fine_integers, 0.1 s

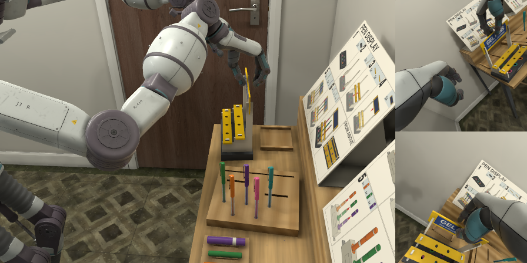R 829 145 227, 8 0 -100, 100 -6 8, 19, tips 21 42 153, 30 81 157, 6 82 155. L 750 440 194, 12 -4 -99, -92 36 -13, 32, tips 23 -65 146, 30 -117 155, 6 -118 155. Base. Camera 724 -938 769, -5 83 -56, 100 2 -6
82911,14464,22677,22425,21221,888,1915,2110,4167,15298,2953,8092,15714,615,8153,15454,74971,43972,19419,-17268,25323,-1570,3225,2287,-6500,14596,2954,-11734,15468,583,-11796,15475,0,0,0

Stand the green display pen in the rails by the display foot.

82689,13810,25117,22158,21434,931,2080,2097,4146,15305,2952,8479,15714,616,8165,15440,74965,43975,19443,-17267,25321,-1570,3241,2265,-6415,14666,2959,-11689,15464,584,-11817,15476,0,-2,-1
